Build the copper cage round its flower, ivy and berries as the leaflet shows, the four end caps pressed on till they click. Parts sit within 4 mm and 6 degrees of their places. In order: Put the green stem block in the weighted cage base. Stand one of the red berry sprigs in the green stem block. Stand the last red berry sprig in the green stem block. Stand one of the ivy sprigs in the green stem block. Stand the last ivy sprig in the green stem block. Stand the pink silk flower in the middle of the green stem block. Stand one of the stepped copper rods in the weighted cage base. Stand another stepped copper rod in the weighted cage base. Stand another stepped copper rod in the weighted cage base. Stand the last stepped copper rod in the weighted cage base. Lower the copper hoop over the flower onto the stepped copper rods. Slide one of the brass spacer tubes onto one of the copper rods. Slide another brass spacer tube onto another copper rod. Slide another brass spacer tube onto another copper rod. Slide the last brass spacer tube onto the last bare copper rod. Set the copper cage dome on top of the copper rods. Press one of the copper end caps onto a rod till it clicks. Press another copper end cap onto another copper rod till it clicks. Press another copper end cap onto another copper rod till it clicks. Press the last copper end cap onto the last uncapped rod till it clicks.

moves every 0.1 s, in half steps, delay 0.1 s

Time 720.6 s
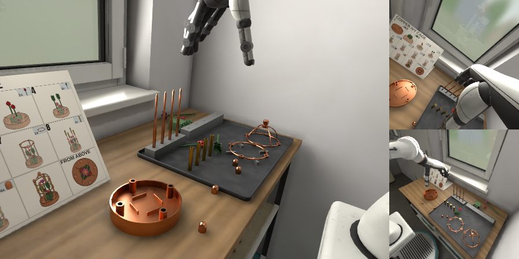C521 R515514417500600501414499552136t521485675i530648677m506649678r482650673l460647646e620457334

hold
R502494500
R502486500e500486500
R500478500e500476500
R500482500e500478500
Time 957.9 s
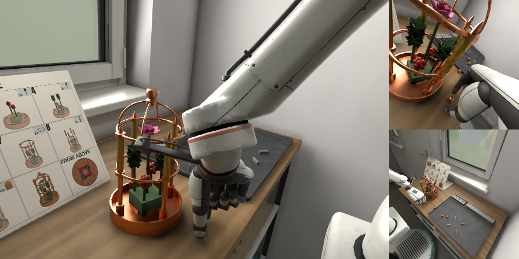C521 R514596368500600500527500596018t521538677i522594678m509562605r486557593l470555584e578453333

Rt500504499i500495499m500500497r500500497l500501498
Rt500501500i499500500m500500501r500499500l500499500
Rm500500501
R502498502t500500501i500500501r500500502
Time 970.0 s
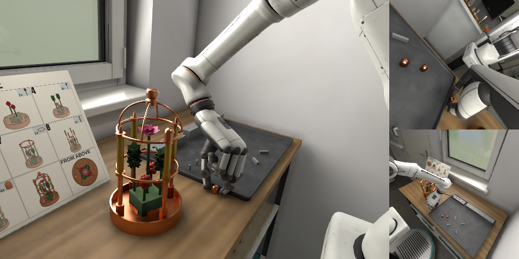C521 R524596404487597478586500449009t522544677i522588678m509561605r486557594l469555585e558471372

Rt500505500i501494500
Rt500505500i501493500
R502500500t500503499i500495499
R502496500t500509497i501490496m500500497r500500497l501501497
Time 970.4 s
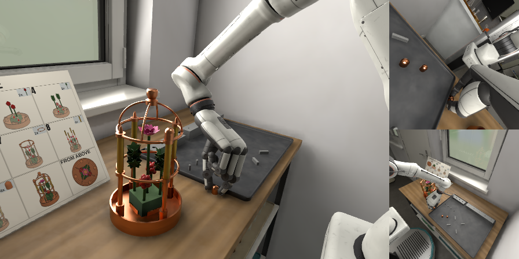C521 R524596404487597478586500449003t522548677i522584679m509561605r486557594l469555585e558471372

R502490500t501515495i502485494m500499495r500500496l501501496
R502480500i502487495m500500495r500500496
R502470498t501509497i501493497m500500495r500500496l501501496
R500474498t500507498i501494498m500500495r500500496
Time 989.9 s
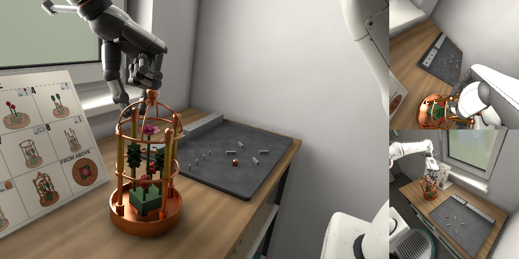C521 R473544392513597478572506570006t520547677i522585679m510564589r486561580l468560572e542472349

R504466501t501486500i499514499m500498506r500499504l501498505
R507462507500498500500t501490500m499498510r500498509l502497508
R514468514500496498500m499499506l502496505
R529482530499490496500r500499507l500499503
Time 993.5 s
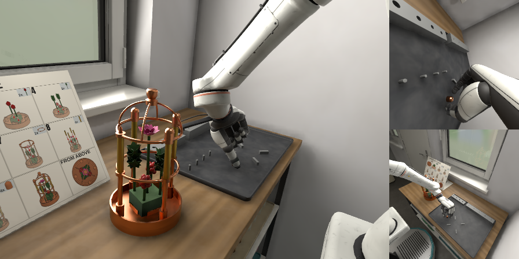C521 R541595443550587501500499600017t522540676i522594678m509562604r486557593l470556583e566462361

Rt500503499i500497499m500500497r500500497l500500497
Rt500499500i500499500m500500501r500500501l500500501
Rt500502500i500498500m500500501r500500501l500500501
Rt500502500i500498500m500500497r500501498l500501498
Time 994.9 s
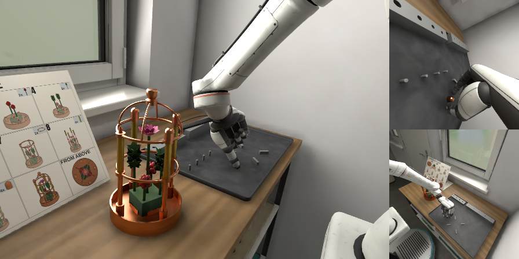C521 R541595443550587501500499600012t521543677i522591678m509561606r486557594l469556584e565462362

R502498500t500505500
Rt500505500i500496500
Rt500505500i500496500
Rt500505500i500496500
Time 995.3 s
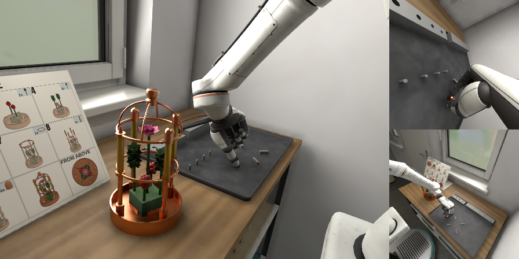C521 R542595443550587500501499600004t521549677i522588678m509561606r486557594l470556584e565462362

Rt500503499i500498499m500500499
Rt501509497i501492497m500500496r500500497l501500498
R502496500t501514494i502486495m500499495r500500496l501501496
R502488500t501515495i502485496m500500495r500500496
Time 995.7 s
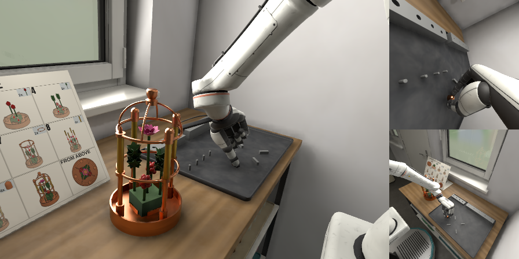C521 R542595443550587500501499600002t521551677i522586678m509562605r486557593l470556584e565462362

R502478500t501515495m500500495r500500496l501501496
R502470498m500500495r500500496l501501497
R500474498i502485495m500500496r500501496l501501497
Rm500500496r500501496l500501497
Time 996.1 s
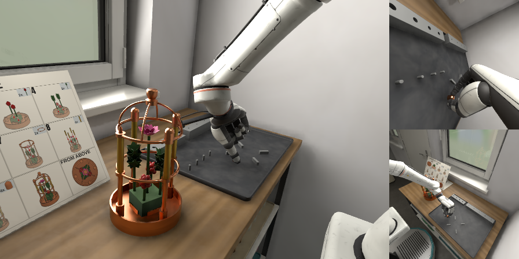C521 R542591443550587501501499600000t522552676i522585678m509562598r486557587l470557579e567461360

Rm500500496r499501496l500501497
Rm500500496r499501496l500501497
R502498500m500500496r499501496l500501497
R495488495500498500500
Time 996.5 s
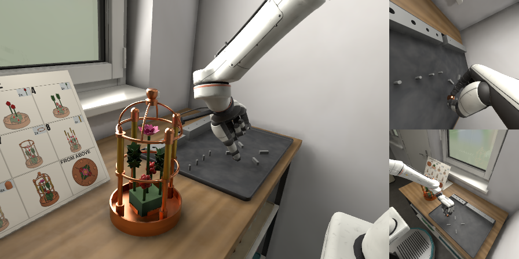C521 R542590443550587500501499600000t521552676i522585678m510562593r486558583l470558575e568460359

R483470484498492502500m499502498r500502498l500501498
R469448468498486502500
R457428458496482503500
R452418451496480503500
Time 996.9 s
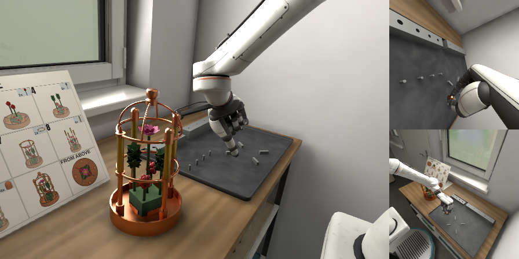C521 R538584440549587503495499600001t521552676i522585678m509564590r486560580l469560572e571458355

R450416447495480505500
R447416445495478505500
R445418444496478503500
R444420440496476503500
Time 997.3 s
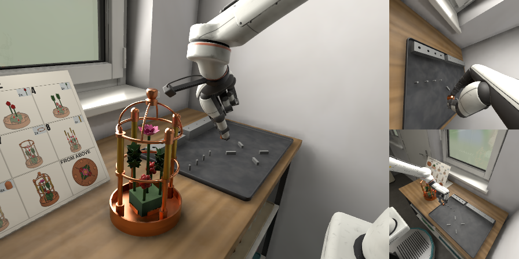C521 R526566430546589509479501598001t521552676i522585678m509564590r486560580l469560572e581453343

R442424438496476503500
R442428436498476500500
R442432434500478500500
R441434430500476500500
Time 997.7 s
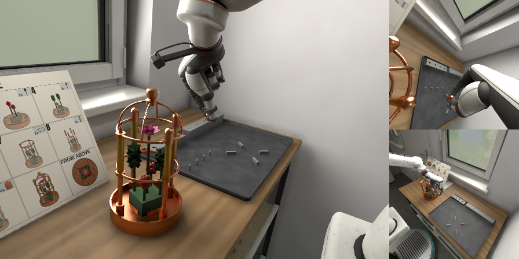C521 R513550417543589517462501592001t521552676i522585678m509564590r486560580l469560572e589452336

R441434428498476500500
R441436430498476500500
R441438430500474500500
R440440426500474502500
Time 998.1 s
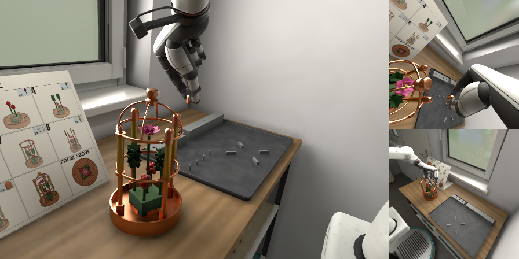C521 R500536403539589526446499584001t521552676i522585678m509564590r486560580l469560572e592451334

R440442424500474502500
R440452424500474500500
R442468426500474500500
R449490429498474500500
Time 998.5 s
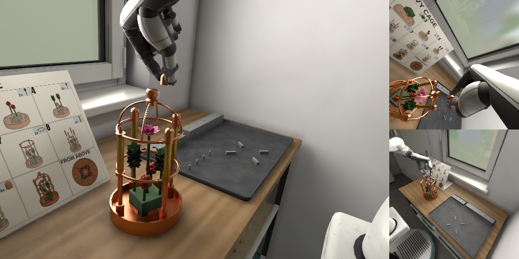C521 R486524387533588535430498572001t521552676i522585678m509564590r486560580l469560572e592451333

R456516436498476500500
R461542443500478500500
R468564448500478500500
R476568459500482500500
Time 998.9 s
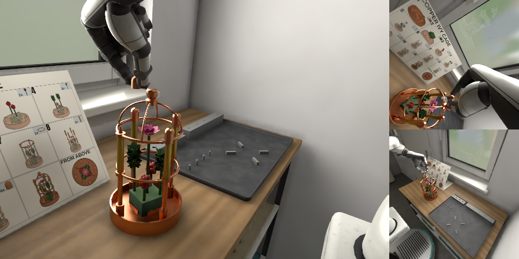C521 R475526374527587541418498558001t521552676i522585678m509564590r486560580l469560572e589451332

R487562478498490502500
R497542492
hold
hold
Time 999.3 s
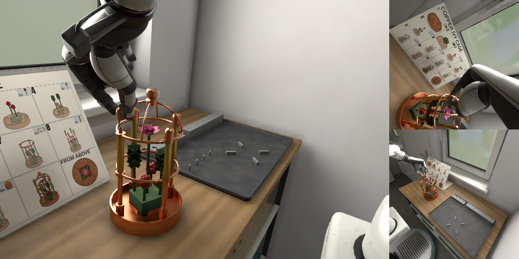C521 R471539368523587543414498551001t521552676i522585678m509564590r486560580l469560572e585452332

R502498502
hold
hold
hold
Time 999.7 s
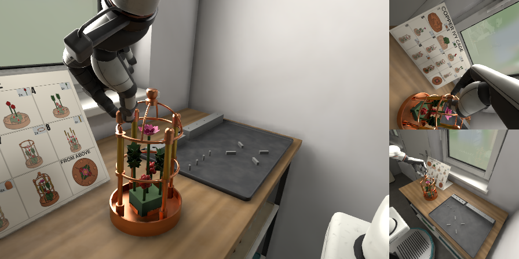C521 R471539368523587543414497551001t521552676i522585678m509564590r486560580l469560572e585452332

hold
R503498504t501514496m500500499
hold
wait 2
R500506500t502518494i503482493
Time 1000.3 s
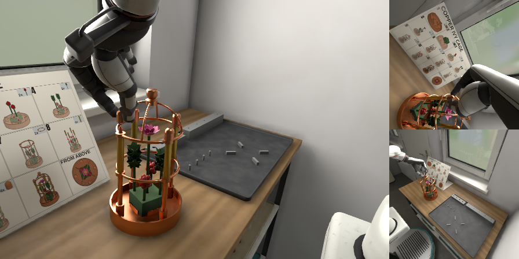C521 R471539368523587543414497551001t521551676i522585678m509564589r486560580l469560572e585452332

R500514498t502519494i503481493
R502518498t502520493i503480493
R502516500
R502514502
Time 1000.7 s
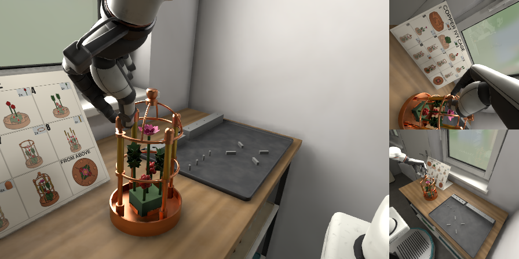C521 R470542368523587543414497551001t521551676i522584677m509564589r486560580l469560572e584452332

R502512502
R502510502
R502510502
hold
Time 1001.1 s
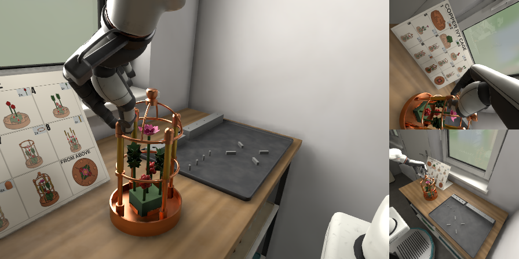C521 R470545368522587543414497551001t521552676i522585678m509564589r486560580l469560572e583452332

hold
R502500502
R502496502
R502494502
R502490502
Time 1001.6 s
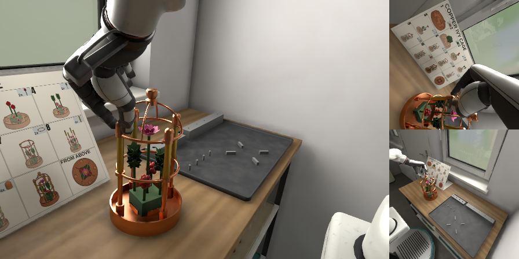C521 R470545368523587543414497551001t521552676i522585678m509564589r486560580l469560572e583452332

hold
hold
hold
R502500500
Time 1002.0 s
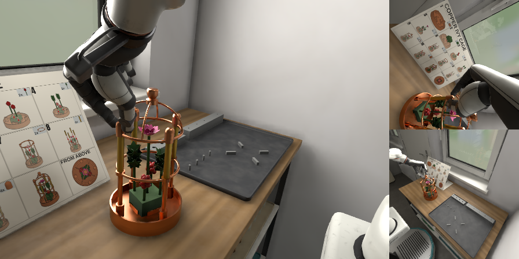C521 R470544368523587543414498551001t522552676i522585678m509564589r486560580l469560572e584452332

R502504500
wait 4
Rt501510497i502490497
Rt501500500i500500501
Rt500499500i500501500
Rt500498500i499501500
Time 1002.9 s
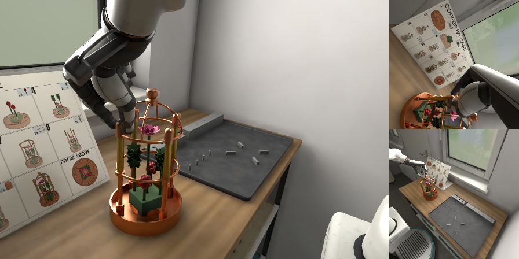C521 R470545368523587543414497551003t521551676i522586679m509564589r486560580l469560572e583452332

Rt500498500i499502499
R502500502t500498500i499502500
Rt500493500i499506500m500499506r500500504l501498504
Ri499504500r500498505l500498504
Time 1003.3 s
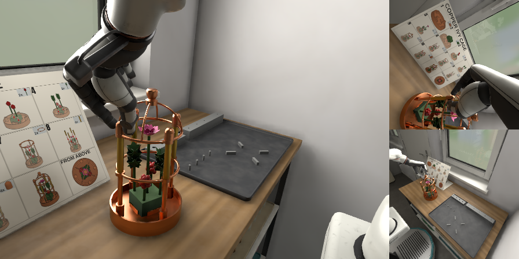C521 R470545368523587543414497551007t521548676i522588678m509564589r486560580l469560572e583452332

Ri500502500m500498511r500496506l501497508
Rm500500507r500498508l500499505
R499486496m500501506l500500504
R494466485m500500503r500500506l500500502
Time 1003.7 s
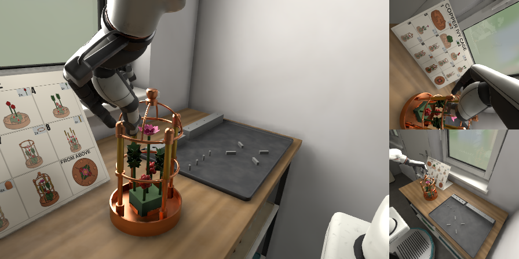C521 R470545368523587543414498551013t521542676i522592678m509562600r486557589l469557580e583452332

R488442472m500500503l501500502
R482424462m499500503l501500502
R482422462m499500503r500500501l501500502
R485440470l500499502
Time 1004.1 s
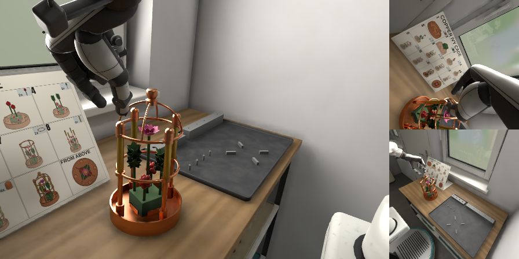C521 R467531361522588543414497551013t521542676i522592678m509562603r486557593l469557582e584452331

R491462483m500500502
R497484494
Rl501499501
hold
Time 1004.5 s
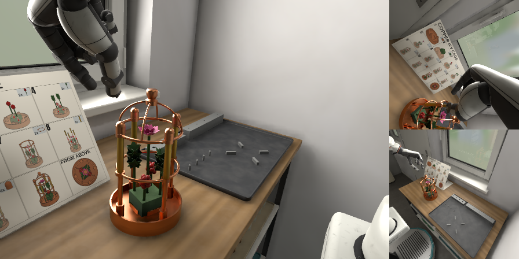C521 R465525358523587543414497551013t521542676i522592678m509562605r486557594l469556584e582452330

hold
hold
Rm499500500
hold
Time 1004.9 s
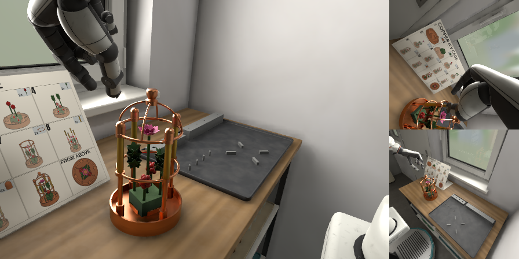C521 R465525358523587543414497551013t521542676i522592678m509562605r486557594l470555585e582452330

hold
Ri501500500
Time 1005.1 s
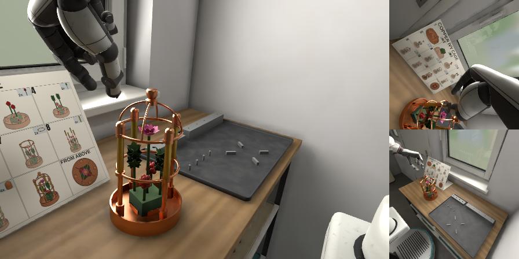C521 R465525358523587543414497551013t521542676i522592678m508562605r486557594l470555585e582452330

hold
Rm499500500
hold
hold
Rm499500500
hold
Ri501500500m499500500
Rm499500500
Ri501500500m498500500
hold
hold
Ri500501500m499500500
hold
Ri500501500m498500500
Ri501501500
Rm498500500
Ri501501500
Rm498500500
hold
Ri500501500m498500500
Ri501501500m498500500
Rm497500500
Ri500502500
done
